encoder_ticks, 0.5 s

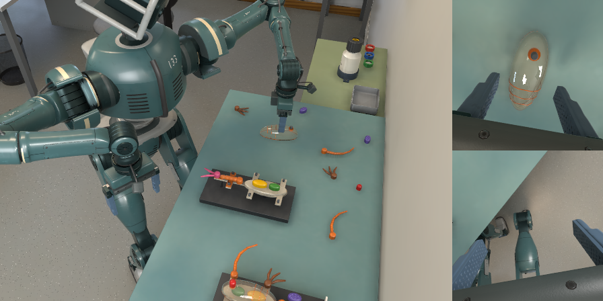R joints 125 55 -116 131 -73 81 -110, 328 -202 168, 0 -1 -100, 0 -100 1, 110. L joints 66 104 -79 136 85 -77 80, 254 387 65, -1 -1 -100, 73 -68 0, 70. Torso joints 360. Base. Camera 1000 -435 1014, -56 44 -71, 61 79 1
3472,2676,733,3543,1222,2974,801,110,2801,3228,1145,3599,3020,1167,2962,70,360,0,0,2048

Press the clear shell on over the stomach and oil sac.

3472,2675,733,3543,1222,2974,801,110,2765,3210,1108,3594,2958,1218,2986,70,360,0,0,2048
